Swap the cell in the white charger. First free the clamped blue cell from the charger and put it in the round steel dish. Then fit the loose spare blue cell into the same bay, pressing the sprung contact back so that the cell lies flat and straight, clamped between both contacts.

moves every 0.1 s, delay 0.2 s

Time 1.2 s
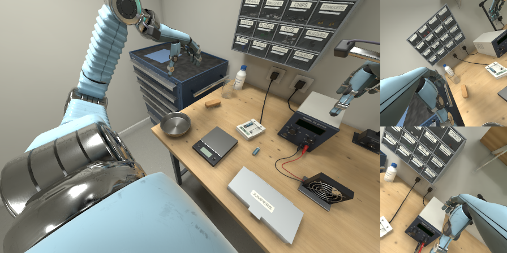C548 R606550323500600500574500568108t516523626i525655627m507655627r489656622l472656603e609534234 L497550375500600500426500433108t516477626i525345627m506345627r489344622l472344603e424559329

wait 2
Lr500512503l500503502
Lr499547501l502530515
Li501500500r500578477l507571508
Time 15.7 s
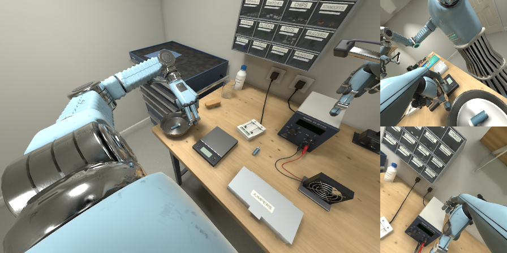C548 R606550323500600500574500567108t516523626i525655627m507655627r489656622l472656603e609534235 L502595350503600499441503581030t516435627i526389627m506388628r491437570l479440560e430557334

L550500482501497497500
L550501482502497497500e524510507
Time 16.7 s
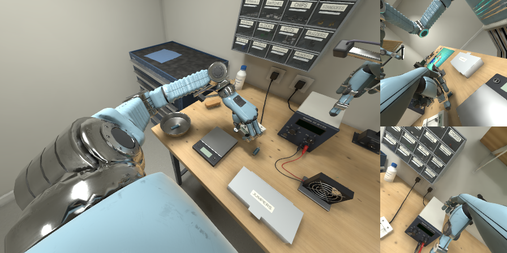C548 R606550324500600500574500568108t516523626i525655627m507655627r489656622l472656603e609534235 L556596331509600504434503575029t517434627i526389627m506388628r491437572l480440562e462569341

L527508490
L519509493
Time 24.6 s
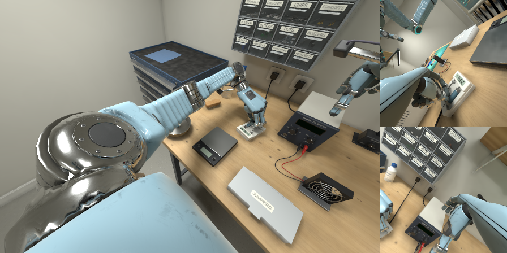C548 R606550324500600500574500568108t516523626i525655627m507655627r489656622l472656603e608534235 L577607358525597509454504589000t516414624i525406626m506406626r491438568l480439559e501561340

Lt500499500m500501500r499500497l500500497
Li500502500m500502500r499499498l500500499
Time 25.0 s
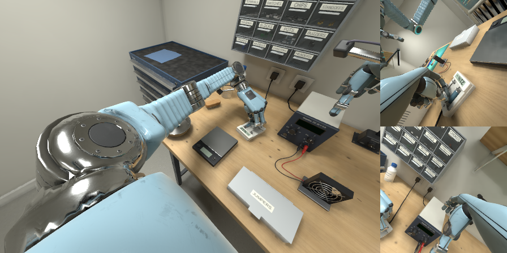C548 R606550324500600500574500568108t516523626i525655627m507655627r489656622l472656603e608534235 L577607358525597509454504589000t516416625i525406627m507406627r491438564l479439555e501561340

L499489501499500502500i500501500
L498478501499500502500t500505501i500495500m500495500r500500503l501500502
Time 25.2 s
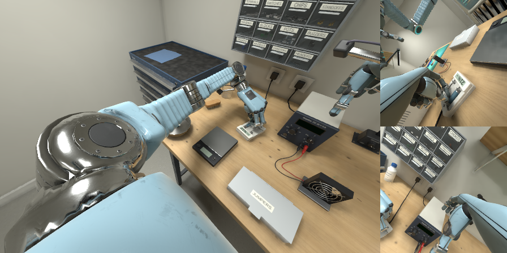C548 R606550324500600500574500568108t516523626i525655627m507655627r489656622l472656603e608534235 L577607358524597509454503589000t516416625i526406627m507406627r491437563l479439556e500561340

L497470501499500502500t500515503i501486501m500483501l500500502
L492466504499500502500t500521503i501478501m501476500r499500503l500500502e494484507
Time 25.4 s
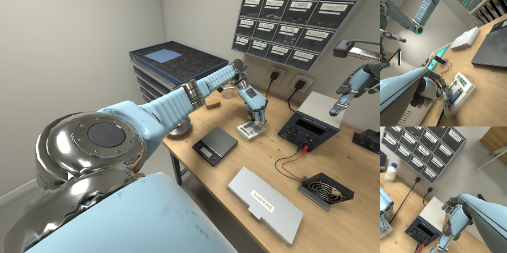C548 R606550324500600500574500568108t516523626i525655627m507655627r489656622l472656603e608534234 L577604358523597508454504589000t516416625i526406627m507406627r491437565l479439557e501560340

L489467506t500520502i500480500m500480500r499500503l500500502e492483508
L489474505499500501500i499488499l501500502
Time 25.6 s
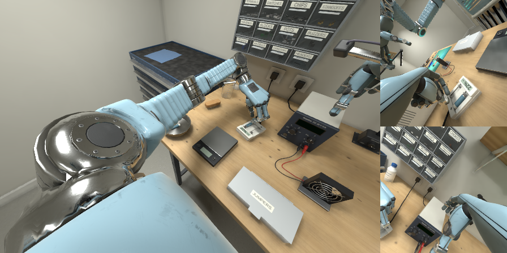C548 R606550324500600500574500568108t516523626i525655627m507655627r489656622l472656603e608534235 L576597359522597508454503589013t516425627i526396628m507395628r491437567l479439558e500557341

L490481504t500507500r500500503l501500502
L494489502r500500503
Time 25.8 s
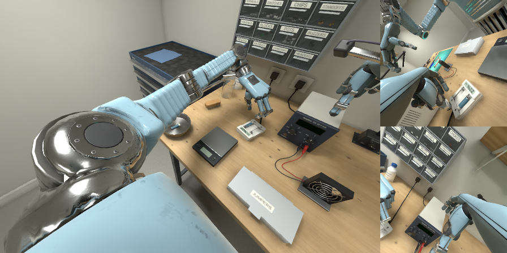C548 R606550324500600500574500568108t516523626i525655627m507655627r489656622l472656603e608534234 L574590360521598507454503589039t516437628i526383628m507381628r490437568l478439560e498553343

Lt500502499l501500501
Lt500499498l501500501
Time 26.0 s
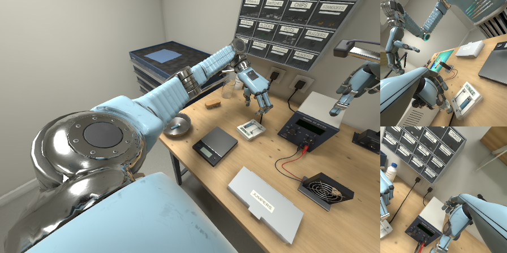C548 R606550324500600500574500568108t516523626i525655627m507655627r489656622l472656603e608534234 L572587361520598507454504589047t516443630i526380628m507380628r490437570l479439561e497552344

Lt500499499
L500500500
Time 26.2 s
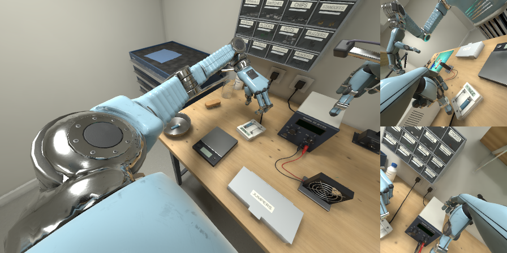C548 R606550324500600500574500568108t516523626i525655627m507655627r489656622l472656603e608534234 L571586361520598507454504589047t516443628i526380628m507380628r490437572l479439562e497551344

hold
hold
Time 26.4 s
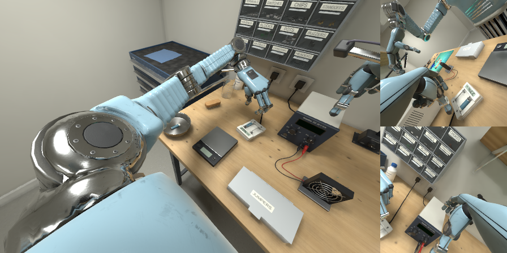C548 R606550324500600500574500568108t516523626i525655627m507655627r489656622l472656603e608534234 L571587361520598507454504589047t516443628i526380628m507380628r490437572l479439562e497551344

hold
hold
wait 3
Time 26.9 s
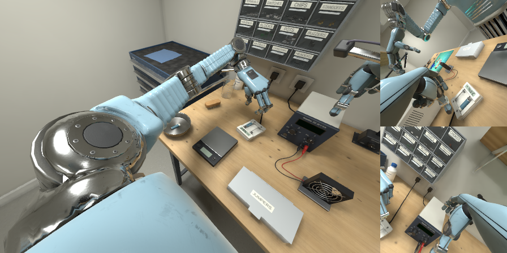C548 R606550324500600500574500568108t516523626i525655627m507655627r489656622l472656603e608534234 L571587361520598507454504589046t516442628i526380628m507380628r490437572l479439562e497551344

hold
hold
